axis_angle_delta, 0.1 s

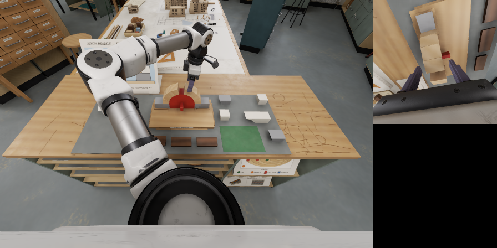R 795 -16 183, 1 17 -99, -100 1 -1, 68. Base. Head 0 55. Camera 242 0 633, 57 0 -82, 0 -100 0

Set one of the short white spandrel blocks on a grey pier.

position: -1.2 -3.8 2.4; rotation: -0.97 0.23 0.04 1.3
base: 0.0 0.0 0.0
